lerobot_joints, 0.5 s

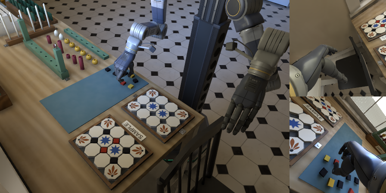R joints -34 -6 13 116 -8 -74 15, 401 -104 38, 0 0 -100, 99 11 0, 19, tips 16 23 106, 17 71 107, 7 43 74, -10 40 66, -21 39 60. L joints 73 46 -39 112 42 -104 4, 422 420 231, 0 0 -100, -98 -19 0, 96, tips 15 12 123, 21 -106 124, 4 -106 125, -13 -107 122, -28 -104 102. Torso joints 603. Base. Camera 952 539 741, -53 -49 -69, -71 71 4
{"right_j1.pos": -34.1, "right_j2.pos": -6.4, "right_j3.pos": 12.7, "right_j4.pos": 116.4, "right_j5.pos": -8.2, "right_j6.pos": -74.2, "right_j7.pos": 15.3, "right_grip.pos": 19, "right_thumb_x.pos": 16.4, "right_thumb_y.pos": 23.5, "right_thumb_z.pos": 106.1, "right_index_x.pos": 16.8, "right_index_y.pos": 70.8, "right_index_z.pos": 107.1, "right_middle_x.pos": 6.6, "right_middle_y.pos": 43.3, "right_middle_z.pos": 74.4, "right_ring_x.pos": -9.9, "right_ring_y.pos": 40.2, "right_ring_z.pos": 66.3, "right_little_x.pos": -21.3, "right_little_y.pos": 39.2, "right_little_z.pos": 59.9, "left_j1.pos": 73.2, "left_j2.pos": 45.5, "left_j3.pos": -39.0, "left_j4.pos": 111.7, "left_j5.pos": 41.8, "left_j6.pos": -103.9, "left_j7.pos": 3.5, "left_grip.pos": 100, "left_thumb_x.pos": 15.1, "left_thumb_y.pos": 12.0, "left_thumb_z.pos": 123.1, "left_index_x.pos": 21.1, "left_index_y.pos": -105.7, "left_index_z.pos": 124.2, "left_middle_x.pos": 4.0, "left_middle_y.pos": -106.2, "left_middle_z.pos": 125.3, "left_ring_x.pos": -12.5, "left_ring_y.pos": -106.9, "left_ring_z.pos": 121.5, "left_little_x.pos": -28.1, "left_little_y.pos": -104.4, "left_little_z.pos": 102.2, "t1.pos": 602.7, "forward.pos": 0.0, "left.pos": 0.0, "turn_left.pos": 0.0}

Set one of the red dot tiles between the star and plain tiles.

{"right_j1.pos": -32.0, "right_j2.pos": -7.8, "right_j3.pos": 15.5, "right_j4.pos": 115.5, "right_j5.pos": -3.0, "right_j6.pos": -71.2, "right_j7.pos": 8.4, "right_grip.pos": 20, "right_thumb_x.pos": 16.5, "right_thumb_y.pos": 23.5, "right_thumb_z.pos": 106.2, "right_index_x.pos": 16.3, "right_index_y.pos": 70.8, "right_index_z.pos": 107.1, "right_middle_x.pos": 6.6, "right_middle_y.pos": 43.1, "right_middle_z.pos": 74.1, "right_ring_x.pos": -9.8, "right_ring_y.pos": 40.2, "right_ring_z.pos": 65.6, "right_little_x.pos": -21.1, "right_little_y.pos": 39.2, "right_little_z.pos": 60.0, "left_j1.pos": 73.2, "left_j2.pos": 45.5, "left_j3.pos": -39.0, "left_j4.pos": 111.7, "left_j5.pos": 41.8, "left_j6.pos": -103.9, "left_j7.pos": 3.5, "left_grip.pos": 100, "left_thumb_x.pos": 15.1, "left_thumb_y.pos": 12.0, "left_thumb_z.pos": 123.1, "left_index_x.pos": 21.1, "left_index_y.pos": -105.7, "left_index_z.pos": 124.2, "left_middle_x.pos": 4.0, "left_middle_y.pos": -106.2, "left_middle_z.pos": 125.3, "left_ring_x.pos": -12.5, "left_ring_y.pos": -106.9, "left_ring_z.pos": 121.5, "left_little_x.pos": -28.1, "left_little_y.pos": -104.4, "left_little_z.pos": 102.2, "t1.pos": 602.7, "forward.pos": 0.0, "left.pos": 0.0, "turn_left.pos": 0.0}
